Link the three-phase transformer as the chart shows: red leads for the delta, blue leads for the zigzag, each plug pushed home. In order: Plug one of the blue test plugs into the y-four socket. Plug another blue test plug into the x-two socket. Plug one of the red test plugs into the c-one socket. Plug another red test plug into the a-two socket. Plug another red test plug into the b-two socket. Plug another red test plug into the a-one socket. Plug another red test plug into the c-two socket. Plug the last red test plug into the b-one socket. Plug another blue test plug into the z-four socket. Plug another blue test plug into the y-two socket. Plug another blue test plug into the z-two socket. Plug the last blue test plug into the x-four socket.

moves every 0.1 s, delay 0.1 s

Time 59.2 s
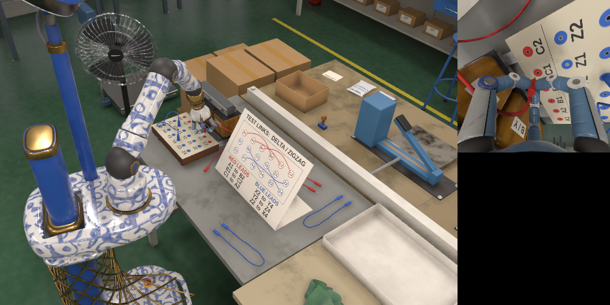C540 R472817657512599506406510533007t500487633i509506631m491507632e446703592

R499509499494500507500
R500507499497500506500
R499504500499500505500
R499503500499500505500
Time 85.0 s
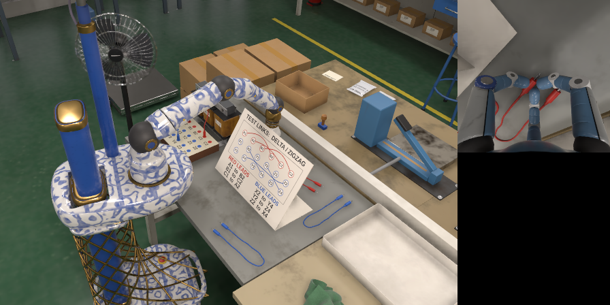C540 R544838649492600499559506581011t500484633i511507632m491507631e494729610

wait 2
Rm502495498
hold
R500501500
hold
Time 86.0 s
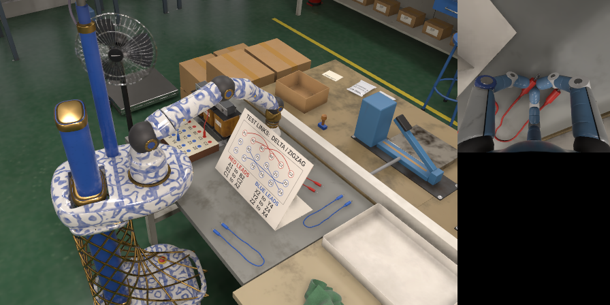C540 R544838649492600499559506581011t500484632i511507632m491506631e494730610

hold
R500501500
R500499500
R500496500t500505497m500495498
R500492500
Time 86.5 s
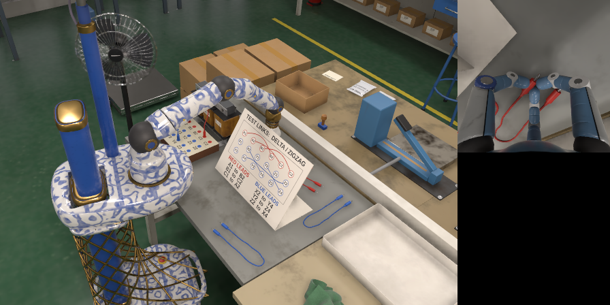C540 R544838649492600499559506581010t500484632i511507632m491506631e494729610

R500484500501500499500
R500476500501500498500t500504498i499497499m499496499
R500469501500500497500
R501463502500500497500
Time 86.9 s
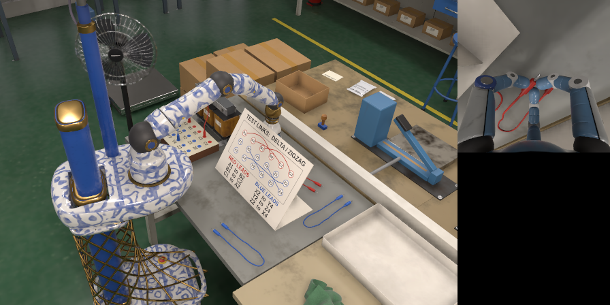C540 R544830649494600500559504581011t500484632i511507632m491506632e493724609

R500457503501500497500
R500453502501501496500
R499450503501501496500
R499449504502500497500
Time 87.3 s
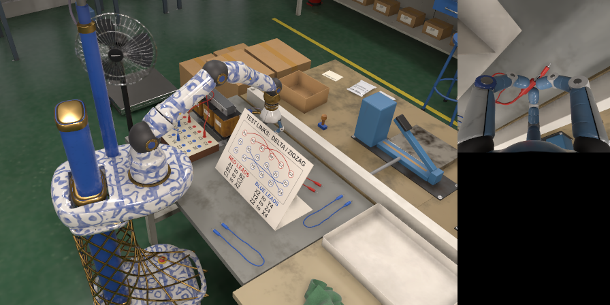C540 R544812650500600501559499581011t500484632i511506632m490506632e488712607

R499448504502500497500t500505497m501497499
R499448504502500498500t500506497m501496498
R498448504502500498500t500506496i498496498m502496497
R498449504503500498500
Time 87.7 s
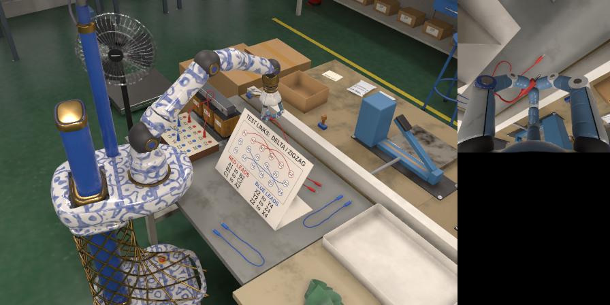C540 R544791652504600504559494581011t500484632i511506632m490506632e481700604

R496450505503500497500t500505497
R494450506504500497500m502495497
R492452507505500496500
R490453507506500495500i499497499m502496498
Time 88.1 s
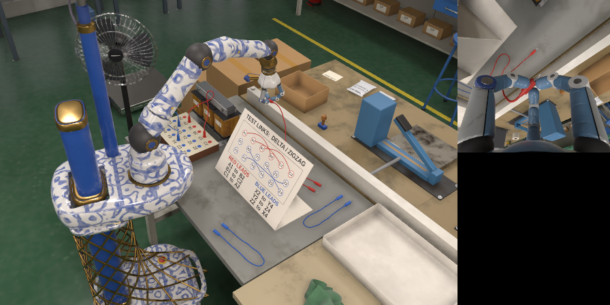C540 R542770655509599510558487580011t500484632i511506632m490506632e475692600

R487455507506500494500t500504498i500498500m501497499
R486456508507500493500
R486456509507500493500t500504497i500498499
R485455508507500494500t500505497
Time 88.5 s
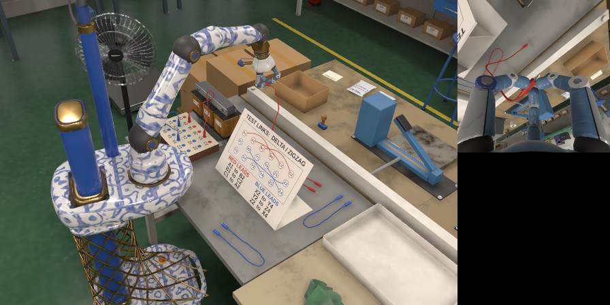C540 R537751658518597519557474578011t500484632i511506632m490506632e465683594

R485456508508500494500
R485456509508500493500
R485456509507500493500
R485456509507500493500
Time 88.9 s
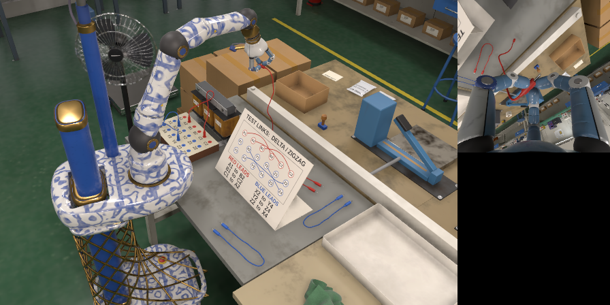C540 R530730663528591530553459574011t500484632i512506631m490506632e454675588

R486457508508500493500
R486459508507500494500
R488465507506500495500
R491472506505500495500
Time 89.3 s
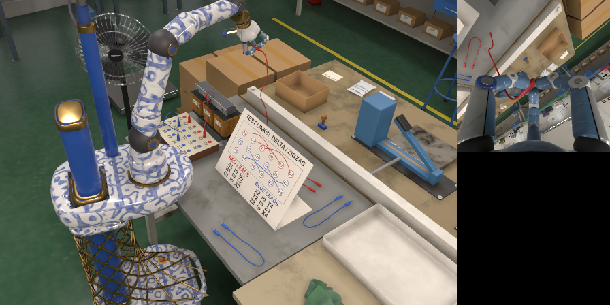C540 R526715666536586538549449570011t500484632i512506631m490506632e448672584

R494481504504499496500
R496487502
R498494501501500499500
hold
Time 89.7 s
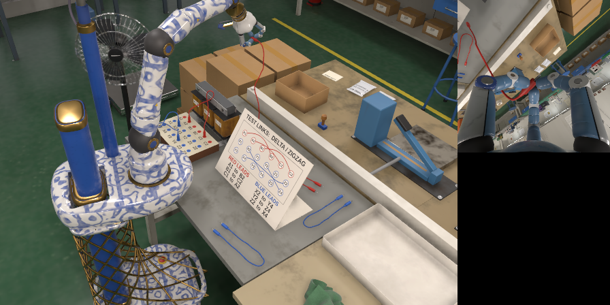C540 R523707668539582542546443568011t500484632i512506631m490506632e445671582

hold
hold
hold
hold
